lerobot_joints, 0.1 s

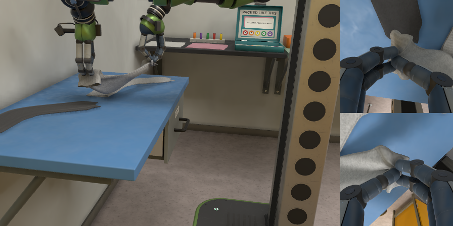R joints -29 -9 101 11 -54 162, 417 -19 913, 0 0 -100, -73 -68 0, 0, tips 0 -4 140, 12 7 144, -12 5 144. L joints 12 13 76 40 -92 86, 545 243 914, 0 0 -100, 13 -99 0, 0, tips 0 2 139, 12 -6 144, -12 -6 144. Torso joints 796. Base. Camera 136 1186 1127, 16 -93 -32, -98 -18 3
{"right_j1.pos": -28.7, "right_j2.pos": -9.1, "right_j3.pos": 101.4, "right_j4.pos": 11.0, "right_j5.pos": -53.6, "right_j6.pos": 162.4, "right_grip.pos": 0, "right_thumb_x.pos": 0.0, "right_thumb_y.pos": -3.7, "right_thumb_z.pos": 140.4, "right_index_x.pos": 11.5, "right_index_y.pos": 7.1, "right_index_z.pos": 144.0, "right_middle_x.pos": -11.5, "right_middle_y.pos": 5.2, "right_middle_z.pos": 143.6, "left_j1.pos": 11.6, "left_j2.pos": 12.9, "left_j3.pos": 76.2, "left_j4.pos": 40.1, "left_j5.pos": -91.8, "left_j6.pos": 86.4, "left_grip.pos": 0, "left_thumb_x.pos": 0.0, "left_thumb_y.pos": 1.8, "left_thumb_z.pos": 139.3, "left_index_x.pos": 11.5, "left_index_y.pos": -6.0, "left_index_z.pos": 144.0, "left_middle_x.pos": -11.5, "left_middle_y.pos": -5.7, "left_middle_z.pos": 143.8, "t1.pos": 795.8, "forward.pos": 0.0, "left.pos": 0.0, "turn_left.pos": 0.0}

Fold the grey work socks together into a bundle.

{"right_j1.pos": -28.9, "right_j2.pos": -9.0, "right_j3.pos": 101.3, "right_j4.pos": 10.8, "right_j5.pos": -53.6, "right_j6.pos": 162.6, "right_grip.pos": 0, "right_thumb_x.pos": 0.0, "right_thumb_y.pos": 17.2, "right_thumb_z.pos": 127.2, "right_index_x.pos": 11.5, "right_index_y.pos": -12.6, "right_index_z.pos": 133.7, "right_middle_x.pos": -11.5, "right_middle_y.pos": -12.4, "right_middle_z.pos": 134.3, "left_j1.pos": 11.7, "left_j2.pos": 12.9, "left_j3.pos": 76.1, "left_j4.pos": 40.2, "left_j5.pos": -91.8, "left_j6.pos": 86.3, "left_grip.pos": 0, "left_thumb_x.pos": 0.0, "left_thumb_y.pos": -17.1, "left_thumb_z.pos": 127.2, "left_index_x.pos": 11.5, "left_index_y.pos": 12.4, "left_index_z.pos": 134.5, "left_middle_x.pos": -11.5, "left_middle_y.pos": 13.0, "left_middle_z.pos": 133.7, "t1.pos": 795.8, "forward.pos": 8.2, "left.pos": -52.8, "turn_left.pos": -0.1}
